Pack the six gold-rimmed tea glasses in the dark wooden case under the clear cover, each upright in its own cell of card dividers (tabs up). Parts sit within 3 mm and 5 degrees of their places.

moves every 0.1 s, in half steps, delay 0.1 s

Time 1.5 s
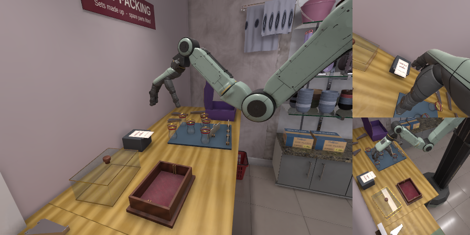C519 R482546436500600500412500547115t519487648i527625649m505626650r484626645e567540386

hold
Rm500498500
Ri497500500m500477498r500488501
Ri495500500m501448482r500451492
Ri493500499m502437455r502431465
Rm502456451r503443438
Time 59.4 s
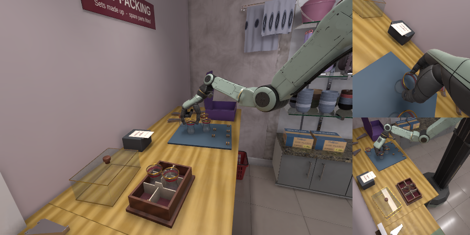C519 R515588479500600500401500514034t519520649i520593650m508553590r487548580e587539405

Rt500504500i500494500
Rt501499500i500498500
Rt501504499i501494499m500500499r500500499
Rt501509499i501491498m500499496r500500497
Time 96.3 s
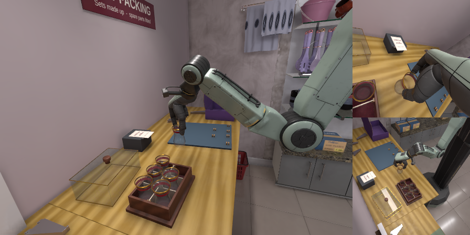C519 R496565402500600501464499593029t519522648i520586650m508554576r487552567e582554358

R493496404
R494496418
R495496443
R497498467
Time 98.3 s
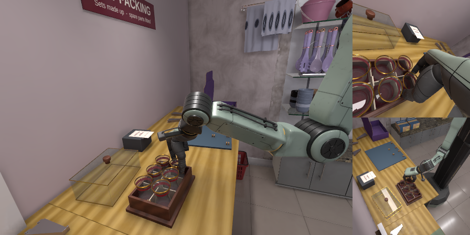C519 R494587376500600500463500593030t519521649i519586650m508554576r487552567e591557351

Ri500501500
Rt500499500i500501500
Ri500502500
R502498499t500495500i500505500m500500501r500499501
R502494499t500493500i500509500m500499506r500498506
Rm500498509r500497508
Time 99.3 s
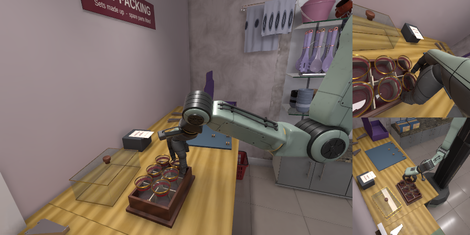C519 R495586376500600500463500593042t519514649i519597650m508552588r487548578e591557350

R500484500
R496468501t500502500i500498500r500500501
R476456501500492500500t500505500i500495500
R450452504500484500500t500509500i500492500
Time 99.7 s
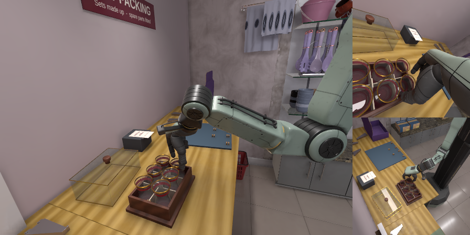C519 R494582376500600500463500593040t519515649i519596650m508552590r487548580e590556350

R422462508500476500500t500510500i500490500
R402480511500470500500t500504500i500494500
R395486512500468500500t500503500i500496500
R393488510500468500500t500503500
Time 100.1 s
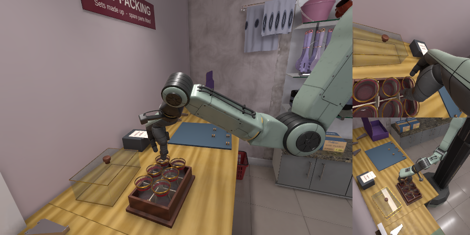C519 R475575378501600500445500584026t519524649i519587650m508552590r487548580e577552352

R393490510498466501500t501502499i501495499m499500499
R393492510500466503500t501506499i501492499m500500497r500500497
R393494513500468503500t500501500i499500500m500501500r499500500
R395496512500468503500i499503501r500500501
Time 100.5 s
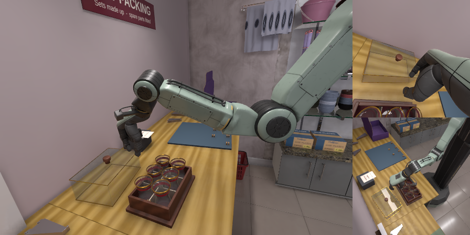C519 R452573380502600500426501567018t520529648i520581650m508552588r487548578e560543355

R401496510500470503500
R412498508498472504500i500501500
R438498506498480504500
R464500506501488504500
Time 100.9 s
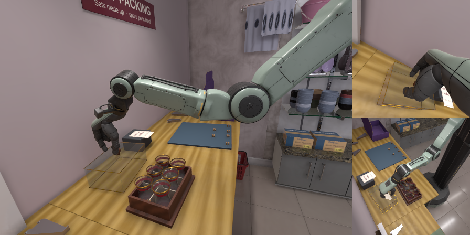C519 R431572383502600500413502550022t520528648i520585650m508553589r487548580e544530360

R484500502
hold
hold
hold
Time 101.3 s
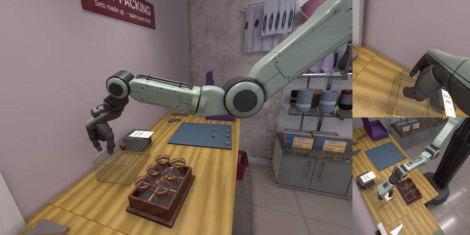C519 R428572383501600500412500547022t520528648i520585650m508553589r487548580e541526361

R504502515500496500500
R509500531500492500500
R518500555497490500500
R524500573497486500500
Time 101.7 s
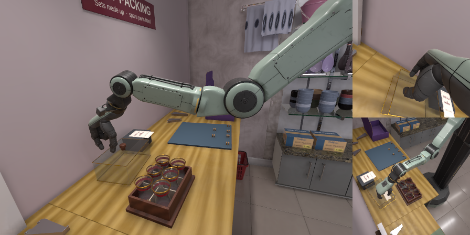C519 R430572387500600500410500543022t520528648i520585650m508553589r487548580e542527363

R526500579500484500500
R524500573500484500500
R518500555500488500500
R510500533500494500500
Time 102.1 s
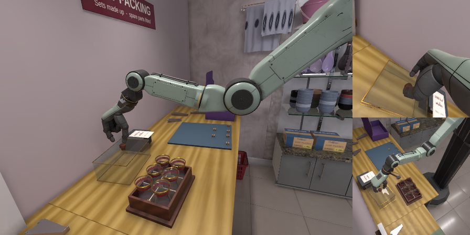C519 R435572404501600500405501533022t520528648i520585650m508553589r487548580e546528372

R506500513500498500500
hold
R500500500
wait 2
R500510500
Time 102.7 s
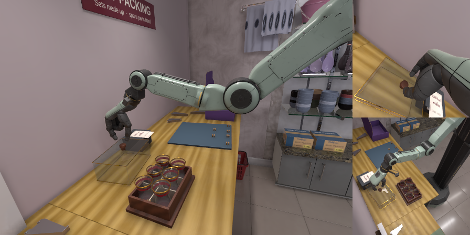C519 R436572407501600500405501531022t520528648i520585650m508553589r487548580e546528375

R500520500
R500532500
R500536500501498502500t500501500i500497500
R500530500t500505500i501494500
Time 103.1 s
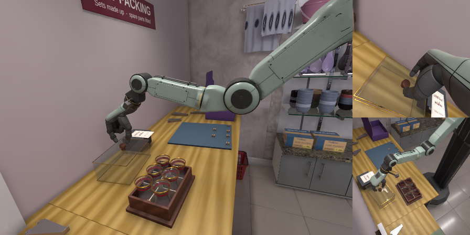C519 R436576407501600500405501531022t520528648i520585650m508553589r487548580e547528375

R500518500i501494500
R500508500t500504500i501494500
Rt500503500i500494500
Rt500498500i500494500
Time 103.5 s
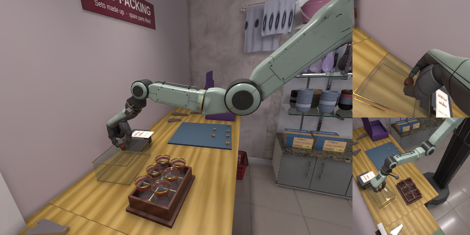C519 R436581407500600500405500530014t520532649i521578650m508553589r487548580e547529374

Rt500501500i500498499
Rt500507499i501493498m500500499r500500498
Rt501514497i502489496m500500496r500500496
R500498500t501516496i502486496
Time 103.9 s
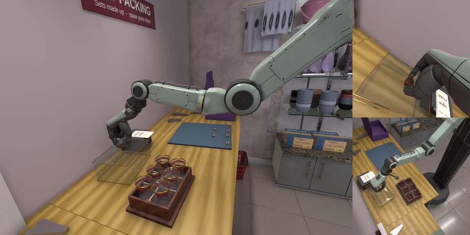C519 R436581407500600500405500530012t520533649i521575650m508553589r487548579e547529374

R500484500m500500496r500500496
R500466500t501515496i502485495m500500496r500500497
R498438501m500500496r500500497
R500416500m500500496r500501497
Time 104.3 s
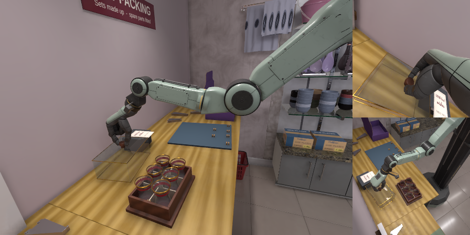C519 R436577407500600500405500530011t519534648i521574650m508553583r487548574e547529374

R506408495500502500500
R514414486m500500497r500501497
R534434468499504498500m500500497r500501497
R554454449499506498500
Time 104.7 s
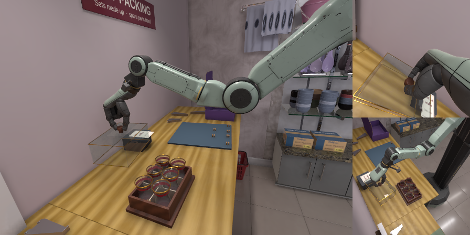C519 R438558405499600501405499531011t519534648i521574650m508553579r487550570e546528374

R570476437499508498500m500501497r500501498
R578488428499508498500
R580496427500508497500
R580498427500508497500
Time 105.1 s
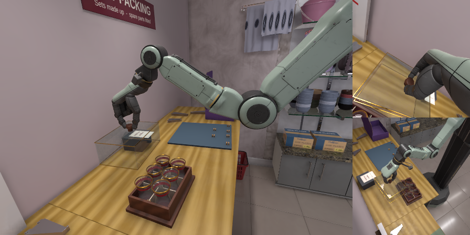C519 R453553391499600500407499537012t519534648i521574650m508554576r487551568e555537367

R580502427499508498500
R580504427499508498500
R577502429499508498500
R569502435498508497500
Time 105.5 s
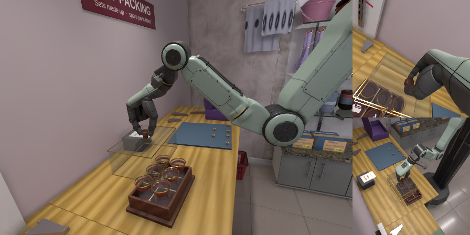C519 R470554375499600501410498543012t519534648i521574650m508554575r487551568e568547358

R552504453499506496500
R533502471
R514500486t503516496i502486496r500501500
R503500495499500498500
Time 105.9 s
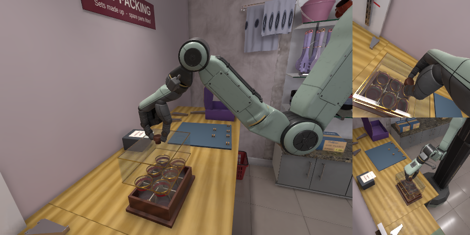C519 R480554366500600500411499546012t519534648i521574650m508554575r487551568e576551353

R502500499
hold
hold
hold
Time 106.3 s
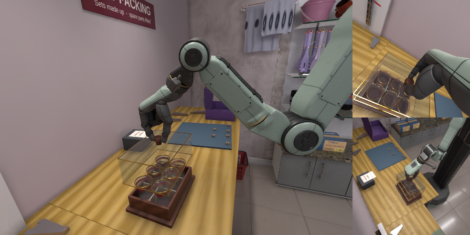C519 R481555366500600500411500546011t520534649i521575650m508554575r487552568e576551353

R502510499
R502524499501502502500
R504538499
R503544500
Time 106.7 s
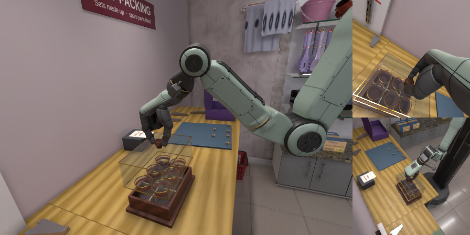C519 R481559365500600500412500547011t520534649i521575650m508554575r487552568e578552352

R501540502
R500528500
R500518500
R500512500
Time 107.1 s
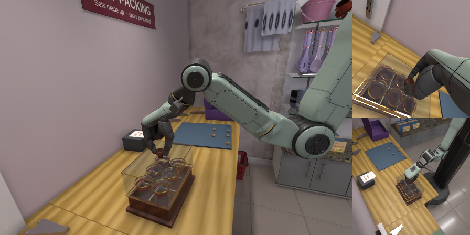C519 R481567365500600501412500547011t520534649i521575650m508554575r487552568e583554352

R503506500
hold
R500498500
hold
R500500500
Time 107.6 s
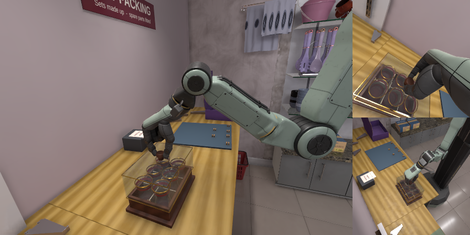C519 R481569365500600501412499547011t520534649i521575650m508554575r487552568e584555352

R500512500
R502526499
R503534500
R501534502
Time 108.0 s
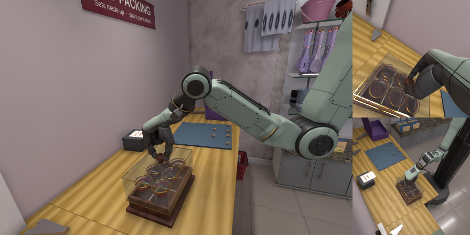C519 R481572365500600501412499547011t520534649i521575650m508554575r487552568e586555352

R500524500
R500516500t501511497i502488497
R500508500t500504499i500496499
Rt500499500i500501500
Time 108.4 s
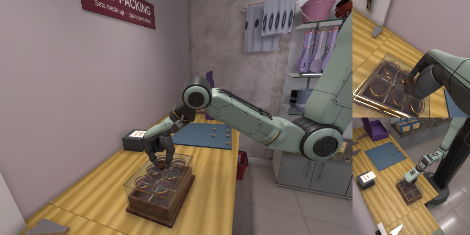C519 R481578365500600501412499547011t520534649i521575650m508554575r487552568e588556352

hold
Ri500501500
Rt500499500i500501500
Rt500497500i499503500
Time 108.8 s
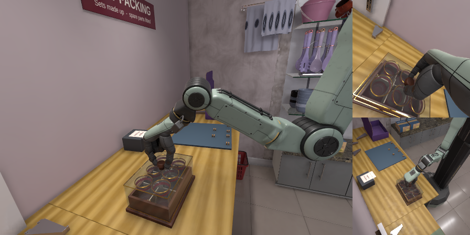C519 R481578366499600501412499547014t519532649i521577650m508554575r487552568e589556352

Rt501493500i499508499m500498503r500499503
Rt500494500i499508499m500499505r500499506
Rt500498500i499505500m500498509r500499506
Rm500499509r500499506
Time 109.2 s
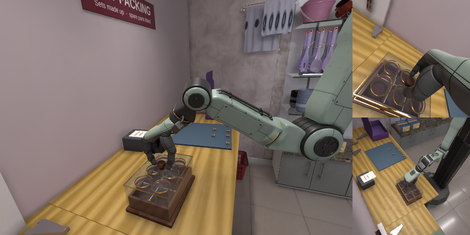C519 R481578366500600501412499547023t520526649i520585650m508553580r487551572e589556352

Rm499500507r500498505
Rt500501500i500499500r500498505
Rm500501502
Rm500500502
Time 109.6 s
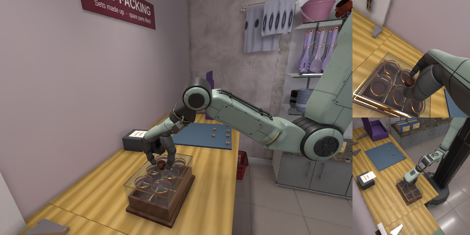C519 R481578366500600501412499547023t520527649i520586650m508552588r487548579e589556352

R500498500
R502486499m500500501
R502470499
R504448499
R509432495
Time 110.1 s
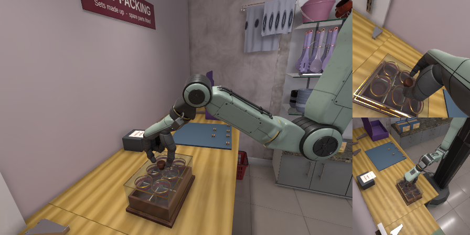C519 R481575365499600501412499547022t520527649i520585650m508552589r487548580e588556352

R521430488
R530438484
R527456486
R517474489
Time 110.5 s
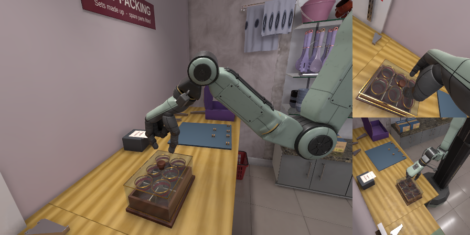C519 R485561363499600501412499547022t520527649i520585650m508552589r487548580e584555351

R506488495
hold
hold
hold
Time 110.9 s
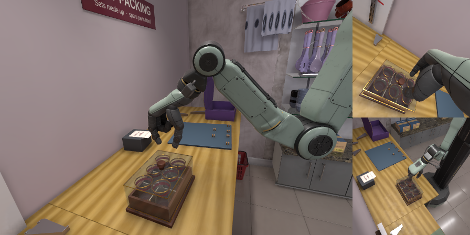C519 R488557362499600501412499547022t520527649i520585650m508552589r487548580e583554351

hold
hold
hold
hold
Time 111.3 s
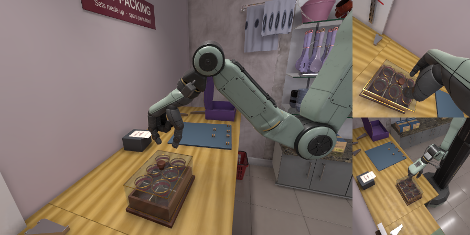C519 R488557362500600501412499547022t520527649i520585650m508552589r487548580e583554351

hold
hold
hold
hold
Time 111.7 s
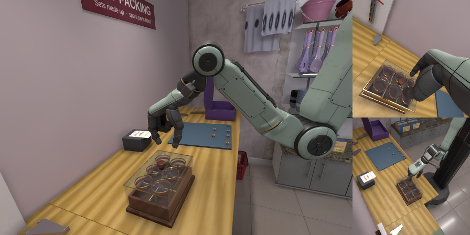C519 R487557362500600501412499547022t520527649i520585650m508552589r487548580e583554351

done
